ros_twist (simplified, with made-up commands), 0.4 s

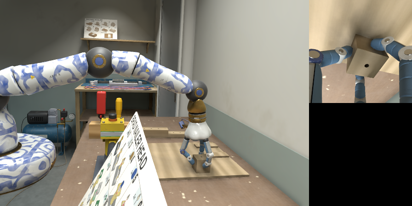R 723 18 42, 11 0 -99, 99 -11 10, 41, tips 0 -22 143, 31 9 145, -28 15 145. Base. Camera 444 -790 400, 14 97 -18, 99 -13 3

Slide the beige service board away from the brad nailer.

twist: {linear: {x: 0.024, y: 0.002, z: 0.000}, angular: {x: 0.00, y: 0.00, z: 0.00}}
gripper: {position: 0.026}
thumb: {thumb_x: 0.000, thumb_y: -0.004, thumb_z: 0.000}
index: {index_x: -0.004, index_y: 0.006, index_z: -0.003}
middle: {middle_x: 0.000, middle_y: 0.000, middle_z: 0.000}
cmd_vel: {linear: {x: 0.000, y: 0.000}, angular: {z: 0.000}}
